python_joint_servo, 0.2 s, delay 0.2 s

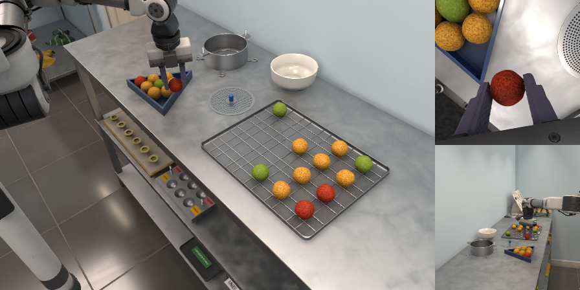R joints -67 102 90 127 82 82 68, 628 21 933, 1 0 -100, 80 -60 1, 38. Torso joints 643. Base. Camera 116 -661 1495, 50 52 -69, 68 -73 -6
arm.servo_j([-1.166, 1.773, 1.576, 2.209, 1.423, 1.439, 1.184])
arm.gripper.move(0.038)
torso.move(0.643)
base.move(0.000, 0.000, 0.000)

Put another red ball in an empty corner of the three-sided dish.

arm.servo_j([-1.317, 1.752, 1.609, 2.249, 1.463, 1.426, 1.296])
arm.gripper.move(0.034)
